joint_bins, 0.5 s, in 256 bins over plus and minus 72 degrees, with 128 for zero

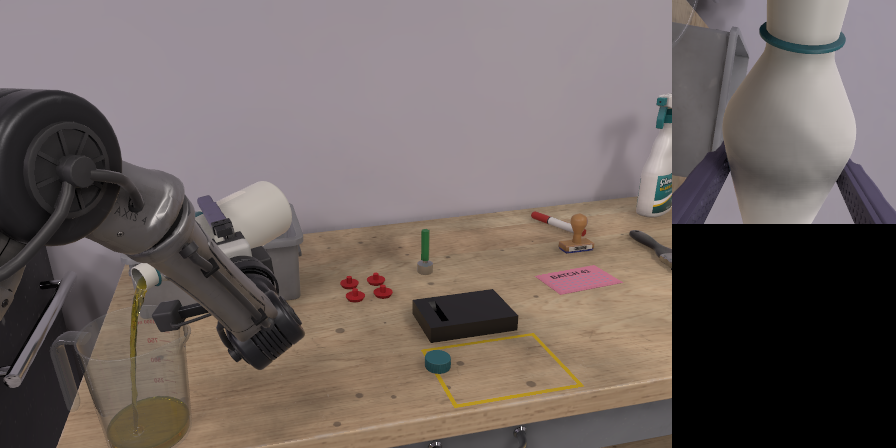R joints 36 -20 60 103 126 69 -66, 455 -113 214, 98 21 4, -6 8 100, 77. Camera -249 -156 487, 92 -15 -36, -18 -98 -5

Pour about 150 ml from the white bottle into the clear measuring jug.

128 128 128 128 128 128 128 210
